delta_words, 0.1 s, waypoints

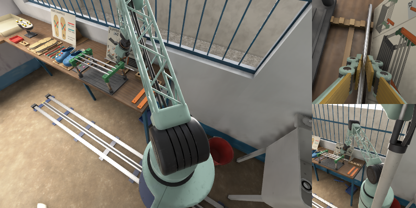R -362 800 1069, -44 86 27, 51 0 86, 11. Base. Camera 843, 0 81 58, 100 0 0

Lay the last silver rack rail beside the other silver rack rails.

R up 18 tipaway 0 close 11 B500500500
